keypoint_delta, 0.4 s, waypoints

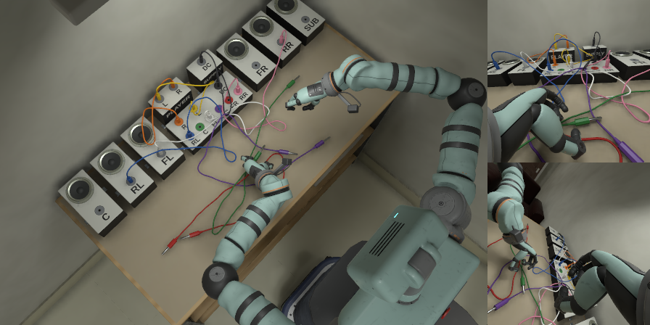R 148 1189 583, -25 97 -3, -96 -26 -13, 12, tips 14 22 91, 14 56 91, 5 37 62. L 44 1374 500, 25 79 56, 94 -6 -35, 23, tips 13 -14 91, 14 -62 91, 6 -37 62. Base. Camera 1421, 0 94 34, 100 0 0

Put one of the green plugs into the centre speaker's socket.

R500500500496499499504501500t500500500i500500500m500500500 L494499494484503506497498501t500496500i500505500m500500500 B500500500
